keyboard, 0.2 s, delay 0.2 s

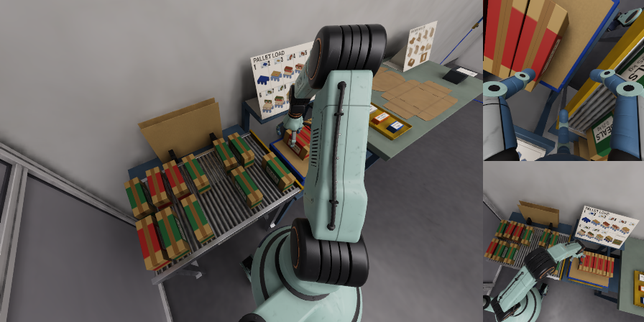R 247 634 600, 8 99 6, -85 10 -51, 94, tips 0 -57 146, 47 27 146, -47 28 146. Base. Head -31 55. Camera 748, 0 82 57, 100 0 0

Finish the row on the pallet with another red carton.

> a54 r1 s21 j1 x1
